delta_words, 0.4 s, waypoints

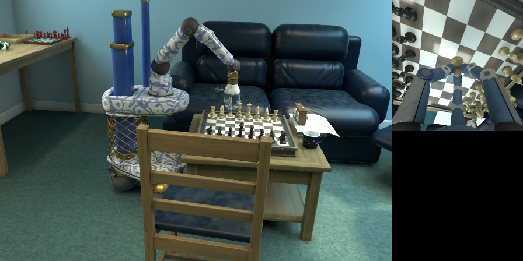R 222 673 2084, 0 100 0, 27 0 96, 10, tips 0 -13 146, 11 6 147, -11 6 147. Base. Camera 839, 1 36 93, 100 -3 0

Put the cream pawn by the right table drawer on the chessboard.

R right 11 down 25 away 100 ccw 1 close 10t500506497i491495495m509495495 B500500500
